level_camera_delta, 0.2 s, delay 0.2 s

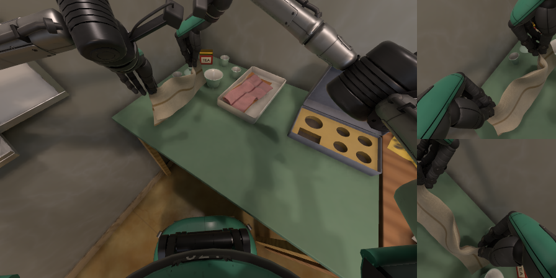R -47 248 448, 6 100 4, -91 4 41, 0, tips 15 41 125, 21 53 126, 4 50 125, -13 47 121, -28 49 109. L -148 250 320, 10 99 12, 47 6 -88, 0, tips 16 -44 124, 22 -53 127, 5 -41 122, -13 -47 121, -28 -49 109. Base. Head -4 44. Camera 422, 1 85 53, 100 -2 0

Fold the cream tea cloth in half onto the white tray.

R500500500t505541477i498476489m501490495r500500500l500501500 L500500500t505465479i496527488m499504498r500499501l500500500 B503498471 E501500
